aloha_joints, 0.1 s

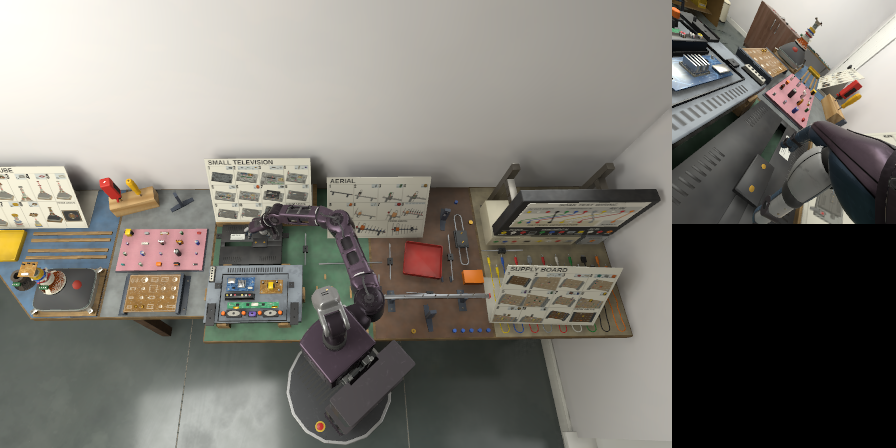R joints 83 29 -105 64 107 -36 -23, 622 -87 871, 0 0 -100, 65 76 0, 76, tips 13 -6 105, 20 81 107, 5 85 105, -8 34 55, -18 33 50. Torso joints 665. Base. Camera -115 156 2472, 32 -29 -90, -65 -76 1
[1.451, 0.508, -1.835, 1.122, 1.872, -0.620, -0.406, 0.95, 0.013, -0.006, 0.105, 0.020, 0.081, 0.107, 0.005, 0.085, 0.105, -0.008, 0.034, 0.055, -0.018, 0.033, 0.050, 0.665, 0.000, 0.000, 0.000]

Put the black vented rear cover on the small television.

[1.370, 0.467, -1.808, 1.044, 1.874, -0.593, -0.468, 0.95, 0.013, -0.006, 0.105, 0.020, 0.085, 0.105, 0.005, 0.085, 0.105, -0.008, 0.034, 0.055, -0.018, 0.033, 0.050, 0.665, 0.000, 0.000, 0.000]
